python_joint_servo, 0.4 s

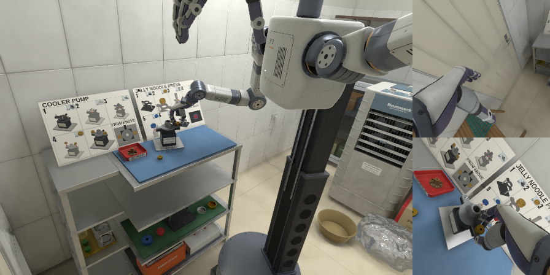R joints -16 25 6 119 -1 -78 47, 409 -399 139, -1 -1 -100, 76 -65 0, 23, tips 15 29 124, 24 66 125, 6 66 125, -10 40 64, -21 39 58. L joints 11 115 19 108 109 -75 25, 442 400 646, 0 0 -100, -100 0 0, 96, tips 15 12 123, 21 -106 124, 4 -106 125, -13 -107 122, -28 -104 102. Torso joints 901. Camera 548 763 676, -22 -86 -47, -97 22 6
right.servo_j([-0.273, 0.430, 0.108, 2.073, -0.024, -1.354, 0.815])
right.gripper.move(0.023)
right.move_thumb(0.015, 0.029, 0.124)
right.move_index(0.024, 0.066, 0.125)
right.move_middle(0.006, 0.066, 0.125)
right.move_ring(-0.010, 0.040, 0.064)
right.move_little(-0.021, 0.039, 0.058)
left.servo_j([0.194, 2.000, 0.324, 1.893, 1.896, -1.303, 0.444])
left.gripper.move(0.096)
left.move_thumb(0.015, 0.012, 0.123)
left.move_index(0.021, -0.106, 0.124)
left.move_middle(0.004, -0.106, 0.125)
left.move_ring(-0.013, -0.107, 0.122)
left.move_little(-0.028, -0.104, 0.102)
torso.move(0.901)

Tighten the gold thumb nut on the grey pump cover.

right.servo_j([-0.160, 0.270, 0.097, 2.030, -0.284, -1.568, 1.029])
right.gripper.move(0.003)
right.move_thumb(0.017, 0.046, 0.119)
right.move_index(0.023, 0.057, 0.123)
right.move_middle(0.006, 0.057, 0.122)
right.move_ring(-0.010, 0.040, 0.062)
right.move_little(-0.020, 0.039, 0.056)
left.servo_j([0.192, 2.002, 0.324, 1.891, 1.896, -1.302, 0.443])
